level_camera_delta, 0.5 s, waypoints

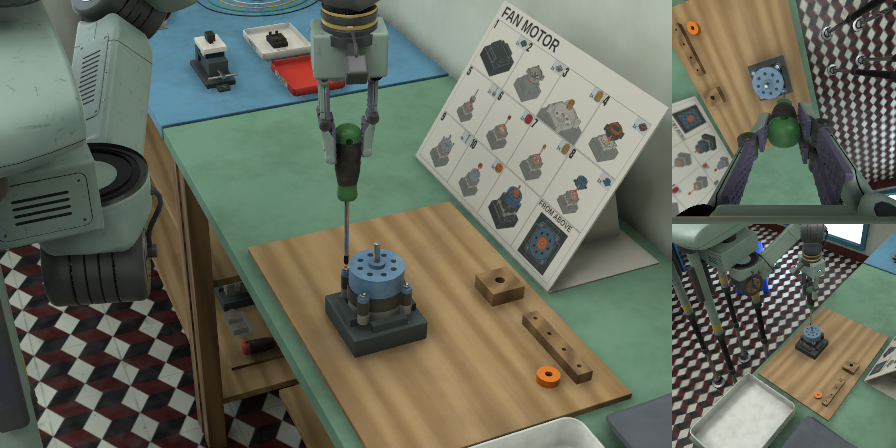R 15 582 1058, 0 100 0, -100 0 -10, 31. Base. Camera 864, 0 55 83, 100 0 0

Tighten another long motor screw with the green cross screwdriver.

R502500502500366500491 B499500500
